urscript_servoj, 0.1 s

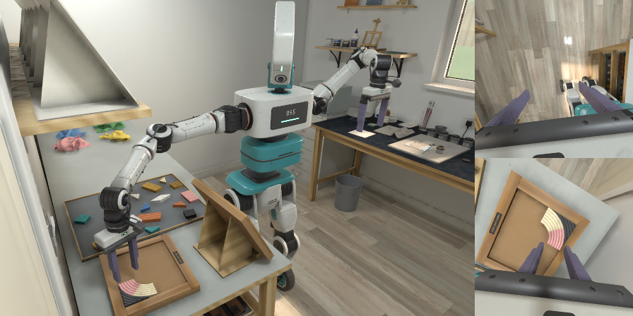R joints 94 87 -114 46 -76 76 -62, 286 -764 85, -1 0 -100, 33 -94 0, 53. L joints -12 130 37 114 -46 91 -138, 343 280 381, -1 0 -100, 0 -100 0, 128. Torso joints 397. Base. Camera 1097 -902 804, -76 51 -41, 56 83 1
servoj([1.6320, 1.5207, -1.9885, 0.8040, -1.3194, 1.3179, -1.0840]) # right
rq_move(149) # right
servoj([-0.2012, 2.2719, 0.6527, 1.9891, -0.7973, 1.5855, -2.4091]) # left
rq_move(0) # left
set_torso([0.397])
set_base([0.000, 0.000, 0.0000])

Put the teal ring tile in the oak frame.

servoj([1.6336, 1.5255, -1.9874, 0.8082, -1.3213, 1.3174, -1.0835]) # right
servoj([-0.1969, 2.2697, 0.6528, 1.9929, -0.7976, 1.5860, -2.4070]) # left
set_base([-0.041, 0.000, 0.0000])
